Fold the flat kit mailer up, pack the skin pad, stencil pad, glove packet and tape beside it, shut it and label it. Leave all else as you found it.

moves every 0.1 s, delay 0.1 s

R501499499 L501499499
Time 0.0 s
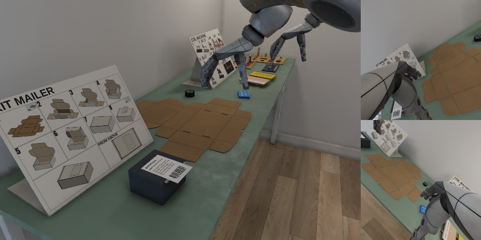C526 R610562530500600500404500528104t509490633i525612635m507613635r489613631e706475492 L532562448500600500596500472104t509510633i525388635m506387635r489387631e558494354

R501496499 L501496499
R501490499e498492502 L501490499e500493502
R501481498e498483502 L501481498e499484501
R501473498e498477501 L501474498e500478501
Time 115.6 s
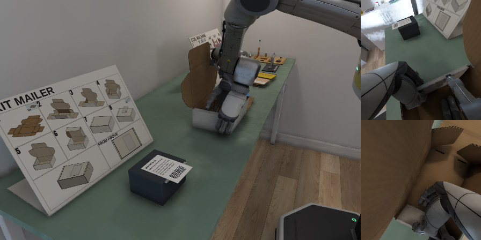C526 R525607490440549437526587543052t513517634i525584635m506585636r489585631e590503558 L536613474492592539541467585006t517461633i524440634m507438634r489437633e545494424

R502506501 Lt500483494
R502506500t501504499 Lt500483494
R502505500500500500500t501507499 Lt500483494m500504498
Rt502509499 Lt500483494
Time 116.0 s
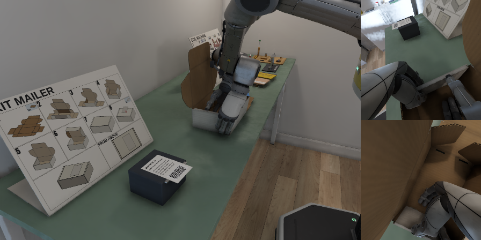C526 R525608491440549437526587542058t512510634i525584635m506584636r489585631e590504558 L536613474492592539541467585006t517461633i524440634m507438634r489437633e545494424

Rt502511500 Lt500483493
Rt502513500 Lt500483494
Rt502515499m500502499 Lt500483494m499503499
Rt503516499 Lt500483494
Rt503517499 Lt500483494
R500499500501497500500t503518499 Lt500483494
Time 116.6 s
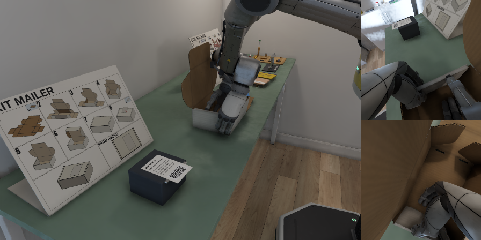C526 R525608491440548436526587541058t512511634i525584635m507584635r489585631e590505559 L536613475492592539541467585006t517461633i524440634m506438634r489437633e545494424

R500494500502493500500t503519499m500502501 L500500500t500483494
R500490501502493499500t503518499m500500501 Lt500483494
R501489502501496499500t503516498 L500499500t500485495i500502500m500503499r500504499
R502492502t501508499 Lt500494498i500501500m500501500r500501500
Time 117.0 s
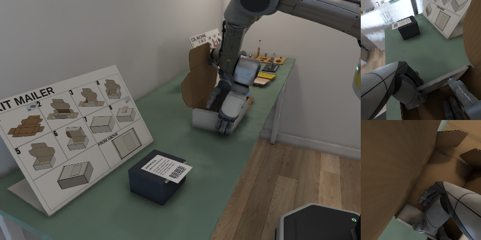C526 R525606491445549433524587544044t514525634i525584635m507586635r489585631e591506562 L536613475492592539541467585006t517462633i524440634m506438634r489437633e545494424

R501495500t499492501 Lt500501500i500500499m500500499r500500499
Rt498488501 Lm500499500r500499500
Lt500501500i500499500r500499500
Rt499495500 Lm500499500r500498500
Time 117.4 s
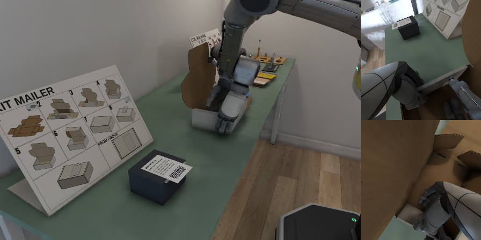C526 R525604492445549432523587544048t514520634i525584635m507585635r489585631e592505563 L536613475492592539541467585010t516464634i524439633m506437634r488436633e545494423

Lt500501500i500497501m500497500r500497500
Li500498500
Lt500501500
hold
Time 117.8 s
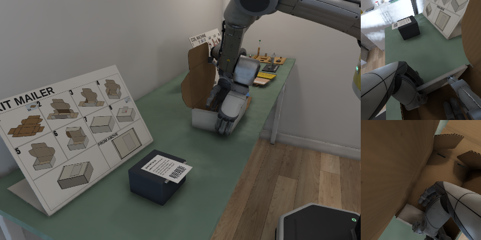C526 R525604492445549432523587544052t513517634i525584635m507585635r489585631e592505563 L536613475492592539541467585013t516465633i524437634m506434634r488433633e545494423

hold
Lt500501501i500497501m500499501r500498499
Lt500502500i501496501m500498501r500497499
Lt500502500i501496501m500498501
Lt500501500
Lm500499500
hold
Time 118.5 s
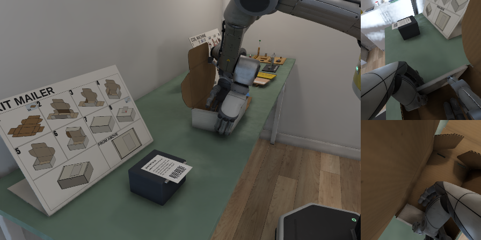C526 R525604492445549432523587544052t513517634i525584635m507585635r489585631e592505563 L536613475492592539541467585019t516467634i525432635m506431635r488430632e545494423

Li500499500
hold
hold
R501498499
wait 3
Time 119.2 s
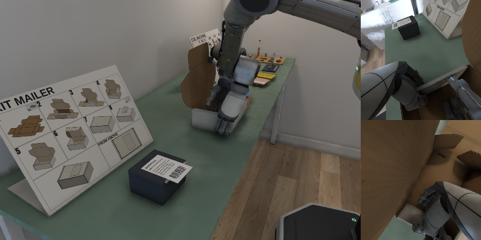C526 R525604491445549432523587544052t513517634i525584635m507585635r489585631e592505563 L536613475492592539541467585020t516467634i525431635m506431635r488430632e545494423

Lt500498500i500502500m500502500r500504500
Lt501496500i500504500m500504500r500506500
Lm500504500r500506500
Lt501497500i500504500m500504500r500506499
Lt501497500i500504500m500504500r500506499
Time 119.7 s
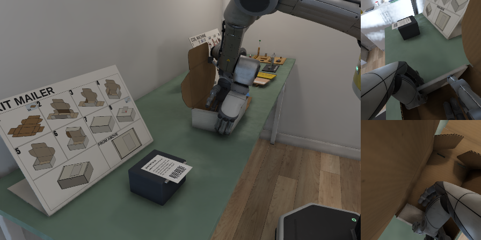C526 R525604491445549432523587544052t513517634i525584635m507585635r489585631e592505563 L536613475492592539541467585013t516464634i525435635m506435635r488436632e545494423

Lt500501500i500504500m500505500r500501500
Li500504500m500505500
Li500504500m500499500
Li500505500
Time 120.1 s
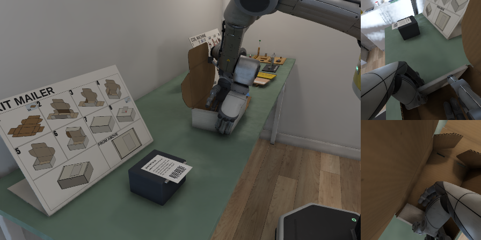C526 R525604491445549432523587544052t513517634i525584635m507585635r489585631e592505563 L536613475492592539541467585010t516466634i525440635m506439636r488438632e545494423

Li500503500
Lt501493499i499502499m500504499r500502499
Lt501486496i498505497m500506498r500503499
R501499499501500500500 L500499496t502481494i498508496m500507498
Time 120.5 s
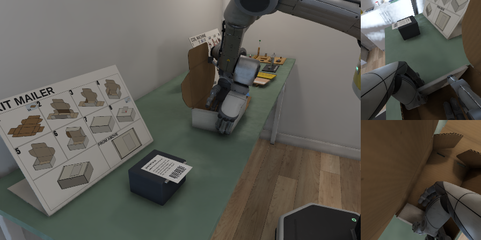C526 R525604491445549432523587544052t513517634i525584635m507585635r489585631e592505563 L536613475492592539541467585008t516465634i525441636m506439635r488439631e545494423

R500499497504498498500 L496499488500499501500t501484495i498509496
R499498496507497497500 L492499481499498501500t501484495r500502499
R499498495509497496500 L490499478499498500500t501484495
R499498495509497496500 L490498477499498500500t501484495
